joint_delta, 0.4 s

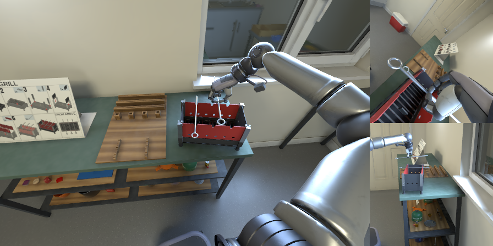R joints 137 66 49 85 -43 -73 -57, 491 -276 261, 0 0 -100, 40 92 0, 0, tips 14 31 90, 16 44 92, 6 38 52, -8 36 47. Torso joints 799. Base. Head -18 48. Camera 125 -26 620, 64 -21 -74, -31 -95 0

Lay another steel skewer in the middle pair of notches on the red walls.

R421504469514498614464500t501506497i501495497m500500500r500500500 B500500500
